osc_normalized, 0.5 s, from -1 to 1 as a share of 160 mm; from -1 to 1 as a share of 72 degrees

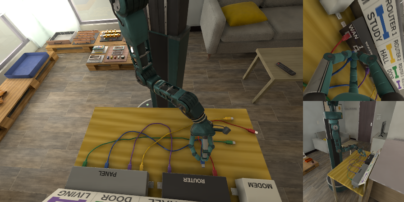R 261 419 65, 73 45 -52, 68 -60 42, 5, tips 0 -14 152, 2 1 149, -14 8 151. Base. Camera 454 368 684, -42 -39 -82, -57 82 -10

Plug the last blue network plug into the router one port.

[0.092, 0.005, -0.073, 0.001, 0.000, -0.009, 1.00, 0.000, 0.000, 0.000, 0.000, 0.007, 0.000, -0.006, 0.000, -0.001, 0.000, 0.000, 0.000]
